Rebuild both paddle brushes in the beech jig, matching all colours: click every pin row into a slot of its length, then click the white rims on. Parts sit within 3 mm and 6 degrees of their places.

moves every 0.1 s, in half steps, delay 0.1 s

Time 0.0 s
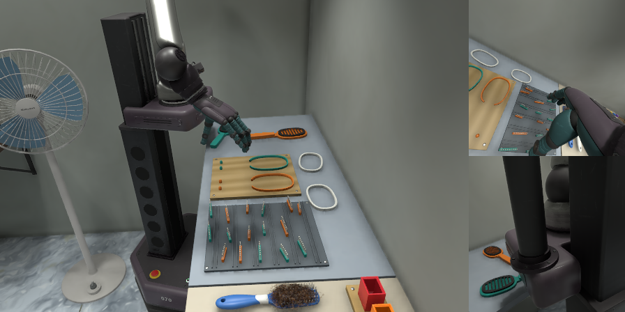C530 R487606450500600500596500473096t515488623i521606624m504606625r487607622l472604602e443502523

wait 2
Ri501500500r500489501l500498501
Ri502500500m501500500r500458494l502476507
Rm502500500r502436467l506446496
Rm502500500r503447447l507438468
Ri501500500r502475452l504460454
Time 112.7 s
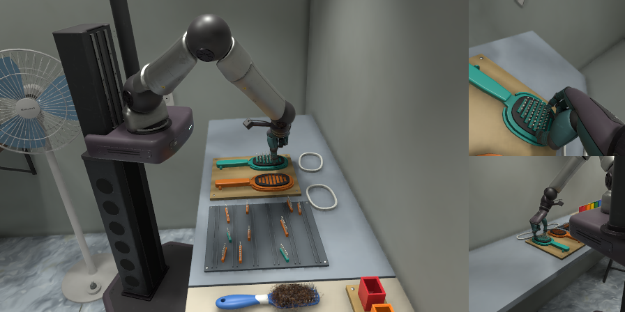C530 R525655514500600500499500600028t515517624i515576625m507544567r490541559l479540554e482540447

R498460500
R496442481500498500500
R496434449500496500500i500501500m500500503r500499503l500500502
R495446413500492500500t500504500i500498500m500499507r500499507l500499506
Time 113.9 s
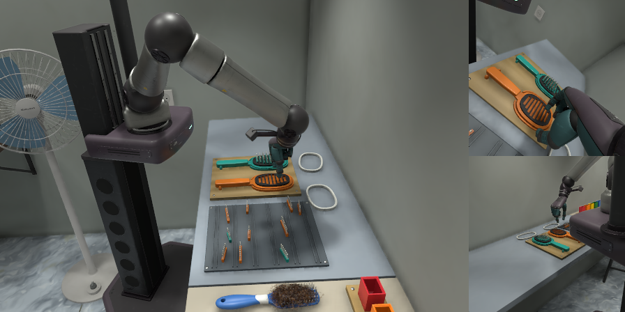C530 R523643471500600500487500599026t515518624i515576625m507543574r490540566l479539559e463536434

R493502364500490500500
R493502364500490500500
R493500364498490500500
R493502364498490500500
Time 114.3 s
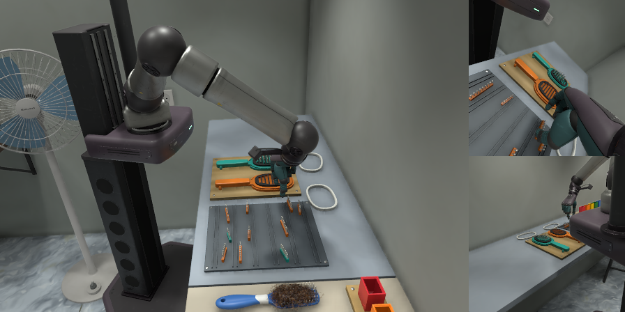C530 R522644448500600500481500598026t515518624i515576625m507543574r490540566l479539560e459541429

R493502364498488500500
R493502364500488500500
R493502364500490500500
R492510374498492502500
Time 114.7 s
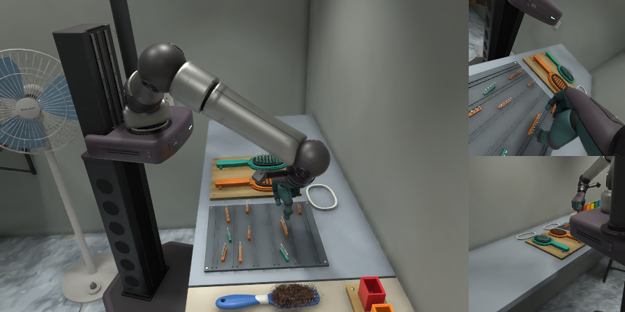C530 R521644424500600500475500597026t515518624i515576625m507543574r490540566l479539560e459549425

R494518388498492500500
R495528417
R496534449
R497530475
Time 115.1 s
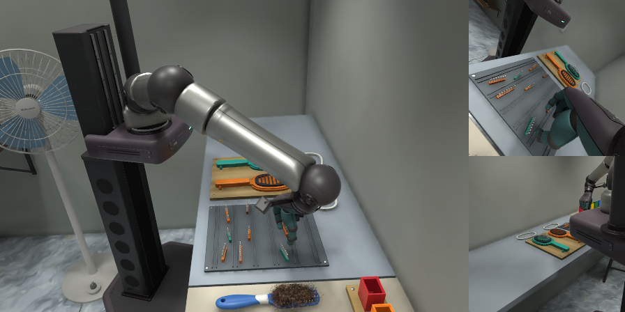C530 R521648406500600500471500596026t515518624i515576625m507543574r490540566l479539560e463559422

R499520492
hold
hold
hold
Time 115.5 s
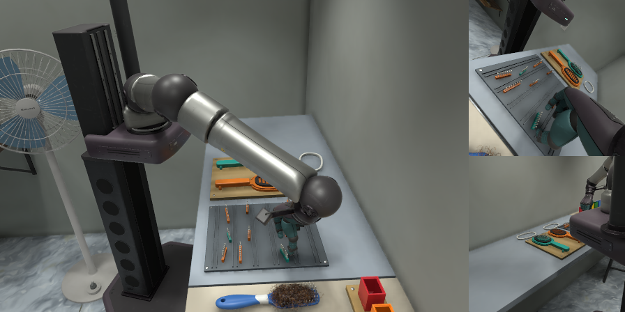C530 R521651404500600500471500596026t515518624i515576625m507543574r490540566l479539560e464563421

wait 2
R498498504
hold
R499496504
R499498504
hold
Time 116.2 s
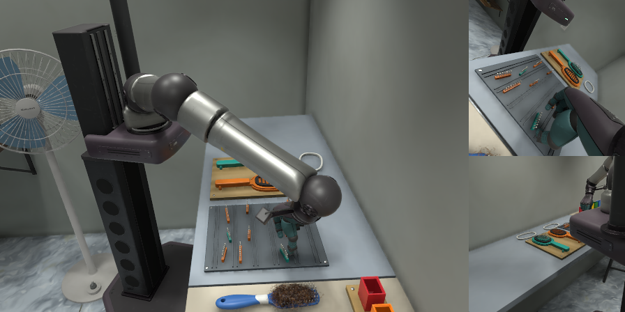C530 R520651404500600500471500596026t515518624i515576625m507543574r490540566l479539560e464563421

hold
R498498502
R498500502
R496514499
R494528499500498502500
R494536499t500502500i500499500m500500499r500500499l500500499
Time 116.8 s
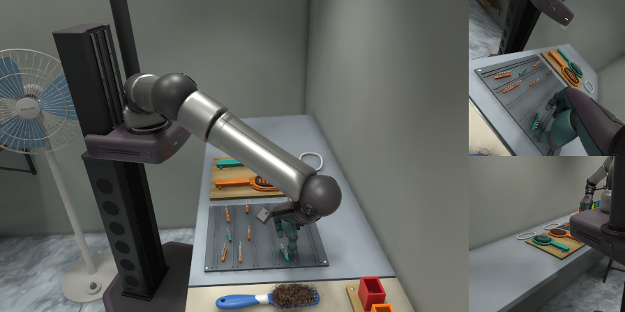C530 R520652404500600500471500596026t515518624i515576625m507543574r490540566l479539560e464563421

R496532501t500501500i500498500m500501500r500500501l501500500
R498520502t500502500i500499500m500500499r500500499l500500499
Rm500500499
Rt500499500i500501500m499500500r500500501l500500501
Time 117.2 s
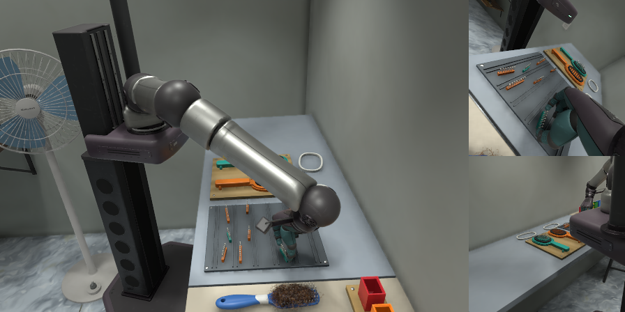C530 R520657404500600500470500595025t515519624i515575625m507544574r490540566l479539559e465567421

Rt500501500i500499500r499500500l501500500
Rt500504500i500496500m500500501r500500501l500500501
hold
hold
Rt500499500i500501500
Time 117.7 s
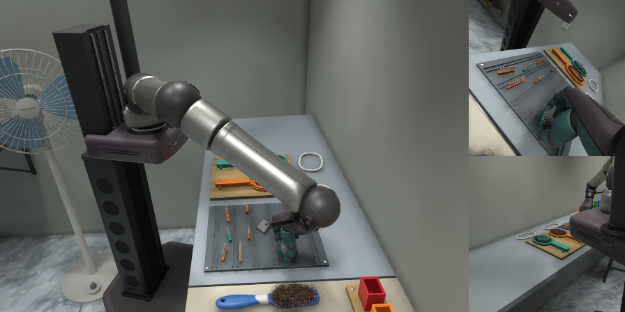C530 R520657404500600500470500595021t516522624i515573625m506543574r490540566l478539560e465567421

Rt499500500i500499500m500500499r500500499l501500499
hold
Rt500501500m500500498r500500498l501500498
hold
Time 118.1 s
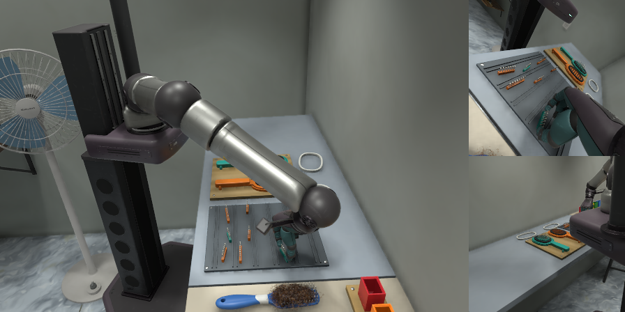C530 R520657404500600500470500595021t515522624i515572625m506543573r490540565l479539559e465567421

hold
R499478504
R499456510t500501500
R503440541498504502500
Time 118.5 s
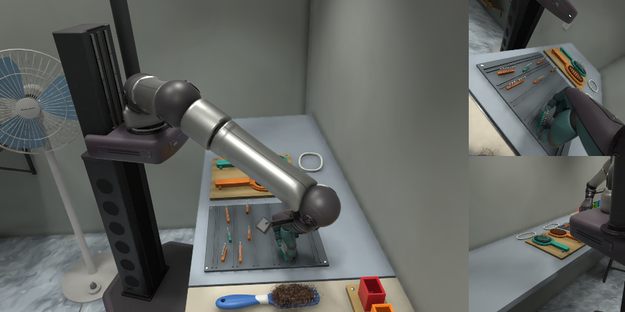C530 R520656404499600500470500595021t515522624i515572625m506543572r490540564l479539558e465567421

R506442575496508503500
R510458610495510507500
R512474629495510507500
R511486636495510509500
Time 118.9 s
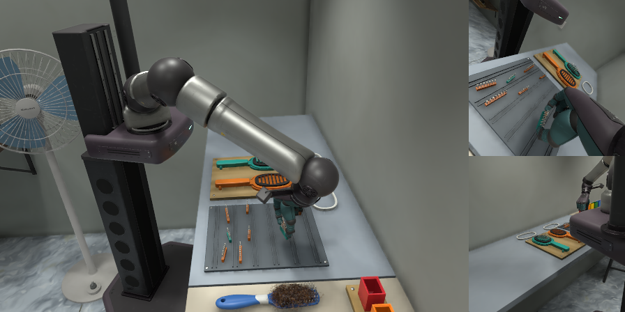C530 R521647416497600497474502597021t515522624i515572625m506543572r490540564l479539558e463556423

R512492639495512507500
R512494639495512507500
R512496639495512507500
R510496638495510509500
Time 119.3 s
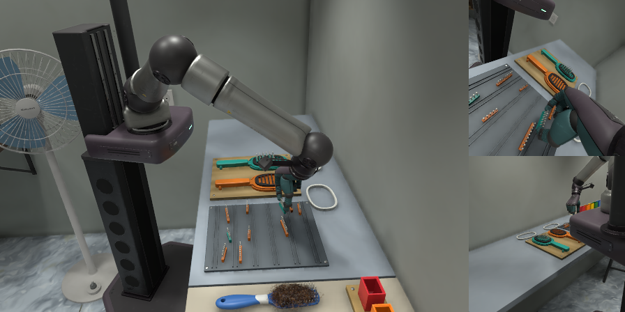C530 R523646439492599494480504598021t515522624i515572625m506543572r490540564l479539558e465546429

R511496636495510509500
R513496637495512507500
R513496637497512508500t499501500
R513496637497512508500
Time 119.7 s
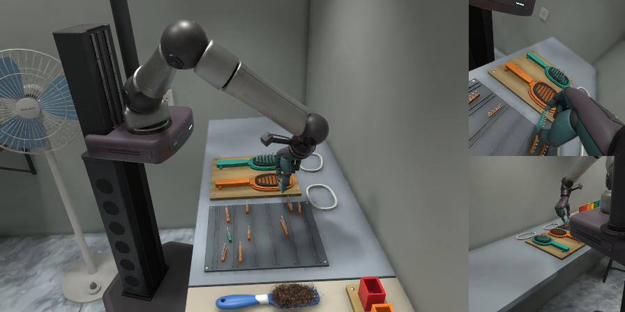C530 R525646462486599491486507599021t515522624i515572625m506543572r490540564l479539558e470540436

R511496636497510510500
R511496636497510510500
R511496636497510508500i500498500
R511498636497512508500t501501500
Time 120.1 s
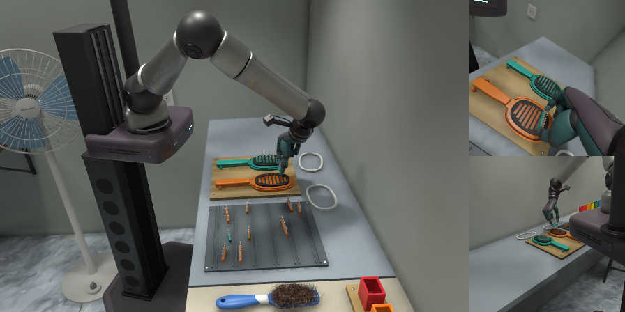C530 R527645483481598490491508599021t514522624i515572625m506543572r490540564l479539558e477537444

R511500633497512508500
R507510620497510508500t501502500
R501520603
R495530568500504502500t500502500
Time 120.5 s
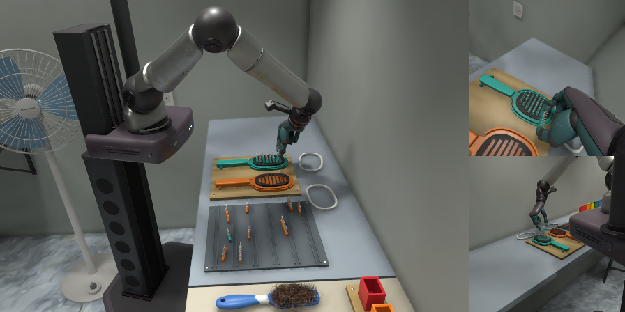C530 R529646507475596489498510599020t515522624i515572625m506543572r490540564l479539558e486537454

R491534537
R492526513
R494514503500500500500
hold
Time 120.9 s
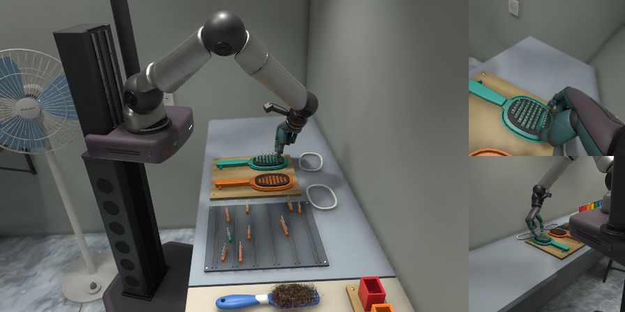C530 R528651514474596490499510599020t515522625i515572625m506543572r490540564l479539558e490540458

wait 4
R498498498
R499498496
hold
hold
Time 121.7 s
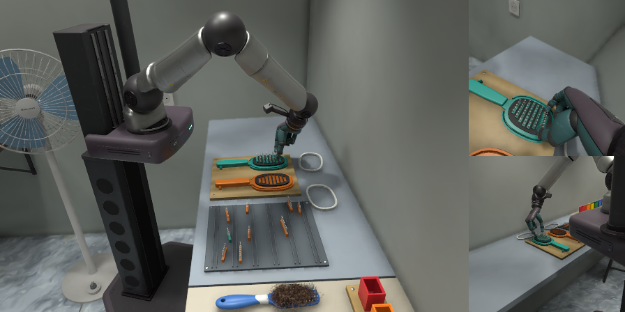C530 R528652514474596489499511599020t515522625i515572625m506543572r490540564l479539558e490540458

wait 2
R500502502
R503504504
R505506507
R505506507501500496500
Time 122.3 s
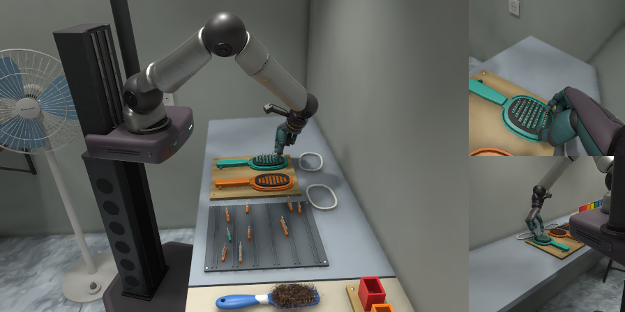C530 R528652514474596489499511599020t515522625i515572625m506543572r490540564l479539558e491541458

R498504504506500485500
R488502498512498471500
R483502492515498460500
R481504490518498458500
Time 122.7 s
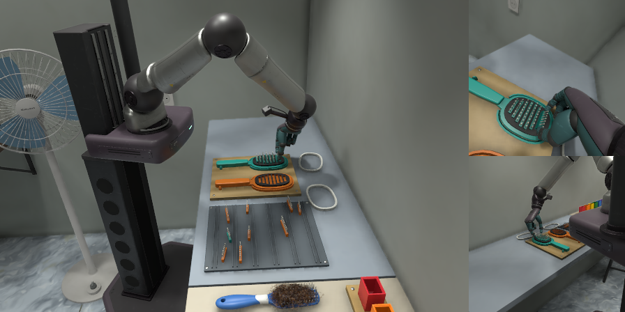C530 R529653515480598492499508600020t515522625i515572625m506543572r490540564l479539558e489541456

R487504492512500469500
hold
hold
R498500500500500498500
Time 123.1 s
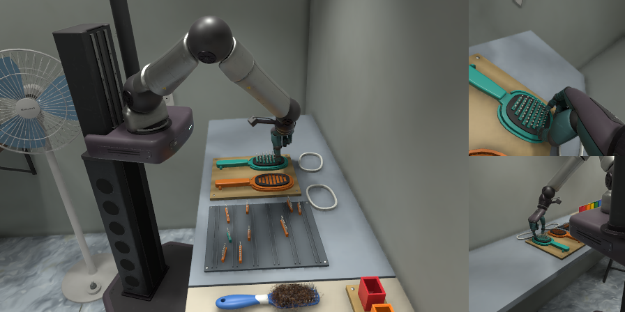C530 R528654514499600499499501600020t515522625i515572625m506543572r490540564l479539558e483541447

hold
hold
R498502500t500505499i501494499
R498506500t500510498i501489498m500500497r500501498l500501498
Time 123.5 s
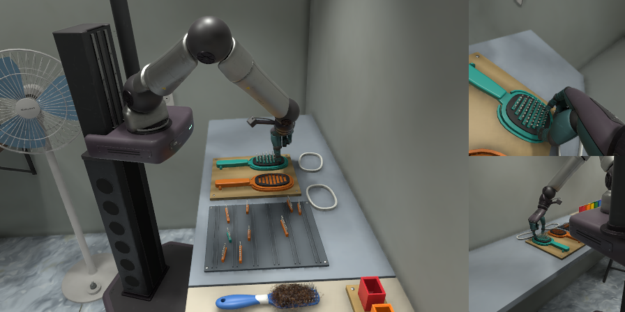C530 R528654514500600499499501600020t515522625i515572625m506543572r490540564l479539558e482541446

R498514500t500514497i502485497r500500497
R498520500t500514497m500500497l501500497
R498520500t501514497i502486497m500500497r500500497l500501498
Rm500500497r500500497l500501498
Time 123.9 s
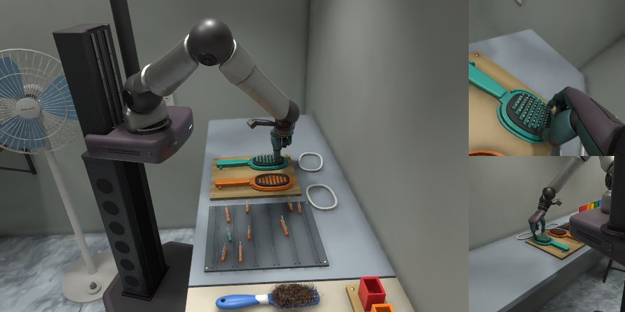C530 R528655514500600500499500600018t514524624i516571625m507543569r490540561l479540555e483542446

R498514498500500500500t501512498i501489498m500500497l500500498
Rt501507499i500493499m500501498r500501498l500501498
hold
Rm500500501r499501501l500500501
R498510498t500504500i500496500m500500501r500500501l500499501
R498502498t500501500i501500500m500499500r500499500
R498498498t500498500i500502500
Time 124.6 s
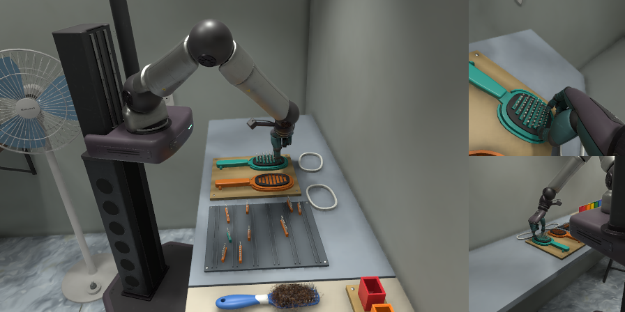C530 R528655514500600500499500600019t514523624i515571625m507544566r490541559l478541554e483542446

R498496500t500496500i500504500
R496482499i500503500
R496462498
R489446478500498500500t500498500m500500502r500500502l501500501
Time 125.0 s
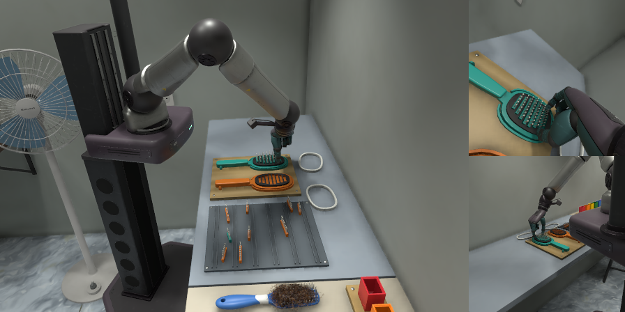C530 R528655514500600500499500600023t514520624i515575625m507543566r490540559l478540554e483542446

R475444446500496500500m500500505r500499503l500500503
R459458412500494500500t501503500i500499500m500500508r500500507l501499506
R448474390500492500500t501509499i500494499m500500505r500500505l500499504
R445490380500492500500t501502500i500499500m500501504r500501504l501499503
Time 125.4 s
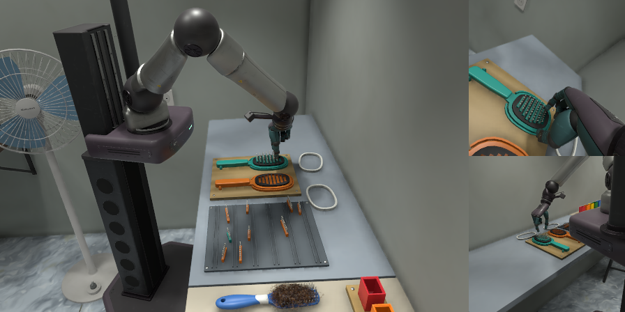C530 R525646507500600500497500600025t514519624i515575625m507543570r490540562l478540556e474535443

R443498378500490500500t500506499i500494499m500501500r500501500l501500500
R443502376500490500500t500498501i500500501m500500501r500500501l500500501
R441502376500490502500t500504500i500497500
R441502376500492502500t500498501i500502501
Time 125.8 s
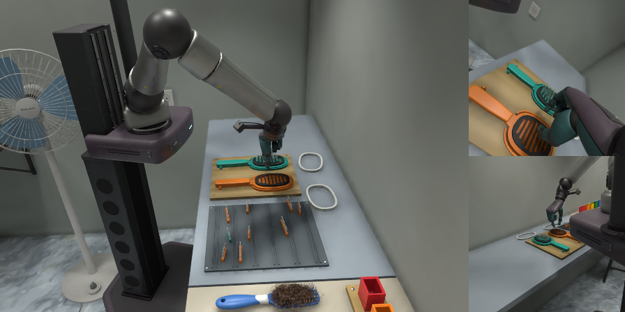C530 R515645486501600500492500600017t515525624i515570625m507544573r490541565l479539559e460534434

R441502376500492502500t500498500i499500500
R443502376500492500500
R443502376498492500500
R443502378498492500500
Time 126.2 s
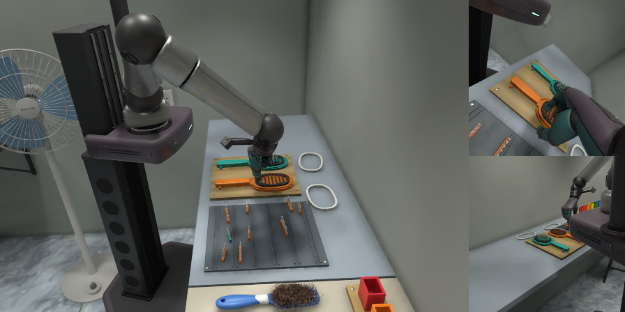C530 R507645468500600500488500599018t515524625i515571625m507543574r490540566l478539560e448535429

R443502378498490502500
R443504378500490502500
R443504376500490502500
R446506384500492500500
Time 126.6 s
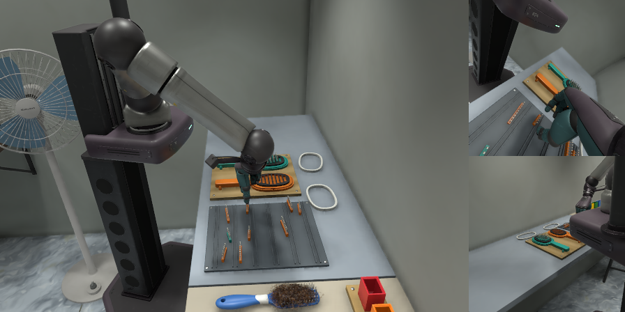C530 R498646447501600500483500599020t515522624i515571625m507543574r490540566l478539560e439537425

R451512395498494500500
R460518418498496500500
R473526446
R485526472
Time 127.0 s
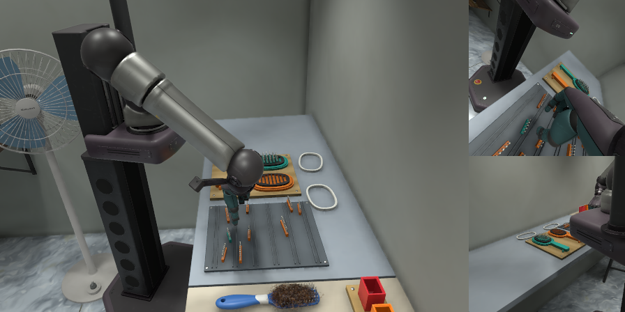C530 R489647427501600500478500598020t515522624i515571625m507543574r490540566l478539560e434540422

hold
hold
hold
hold
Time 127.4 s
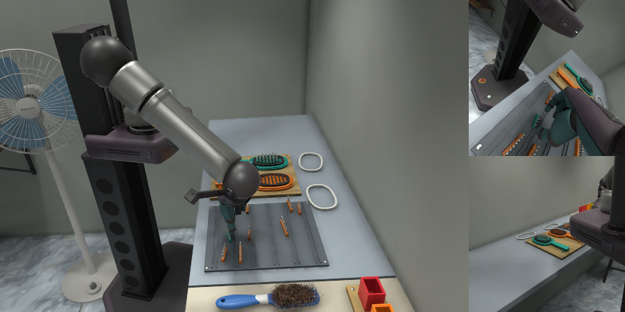C530 R487651422500600500478500598020t515522624i515571625m507543574r490540566l478539560e434543420

hold
hold
R498498504
hold
R499498504
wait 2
R496514501500498500500
R494530501t500501500i500499500
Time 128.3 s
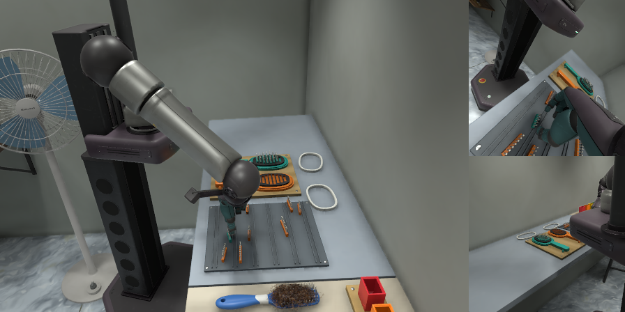C530 R487651422500600500478500598020t515522624i515571625m507543574r490540566l478539560e434543421

R492538501t500502500i500498500r500500499l500500499
R496534501t500501500i500499500r499500500l501500500
R498520502500500500500t500502500i500498500r500500499l500500499
Rt500501500i500499500r500500501l500500501
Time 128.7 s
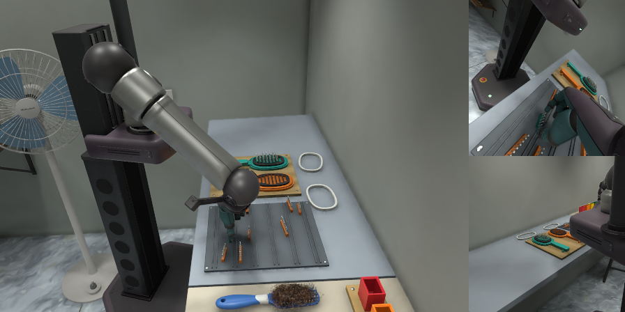C530 R486657422500600500477500597018t515524624i515570625m507543574r490540565l479539559e435546419

Rt500501500
Rt500505500i500495500
hold
Rt500505500i500495500
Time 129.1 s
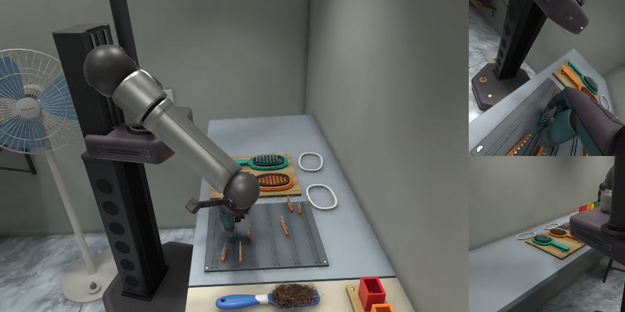C530 R486658422500600500477500597016t515525624i515569625m507543574r490540566l478539560e435547419

Rt500501499i500498499r500500499l501500499
Rm500500499
Rr500500498l500500498
hold
hold
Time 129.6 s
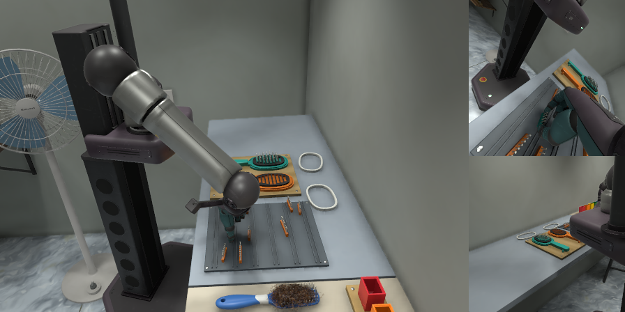C530 R486658422500600500477500597014t515526624i515567625m507543573r490540565l479539558e435547419

R498478502
R499454506
R511430524498502502500
R524420549495504505500
R540436580495508507500
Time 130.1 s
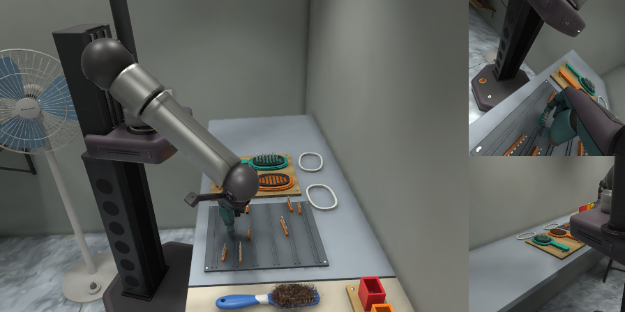C530 R486652423500600500477500597014t515526624i515567625m507543573r490540564l478539558e434543421

R551458603495508509500
R558478616495510509500
R561490621495508509500
R561494623495510507500
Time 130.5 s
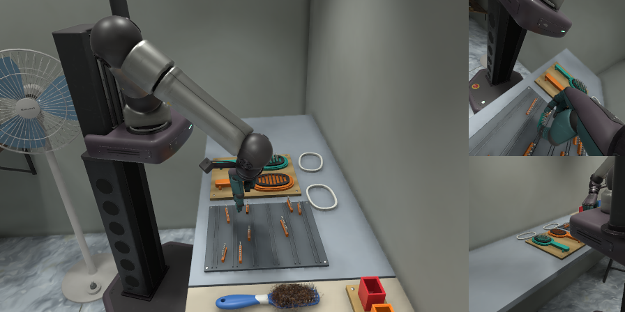C530 R494643438495600497482502598014t515526624i515567625m507543573r490540564l478539558e440535427

R561496623495508507500
R561494623495510507500
R561496623495508509500
R561496623497510510500
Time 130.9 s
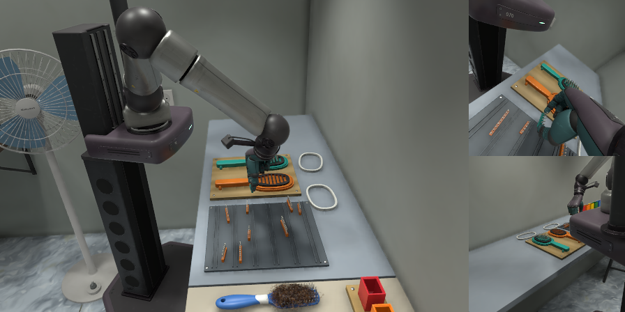C530 R505643458489599494486505599014t515526624i515567625m507543573r490540564l478539558e452532432

R561496621497508510500
R561496621497510508500
R561496621495508507500
R561496623495510507500
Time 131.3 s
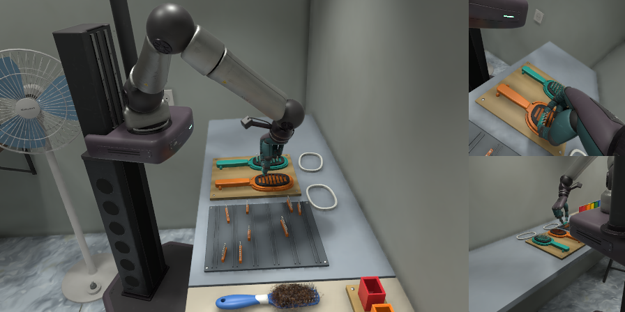C530 R515642478483598492491507599014t515526624i515567625m507543573r490540564l478539558e465533439

R561496623497510510500
R559500621497510510500
R556508616497508508500
R544528598497506506500
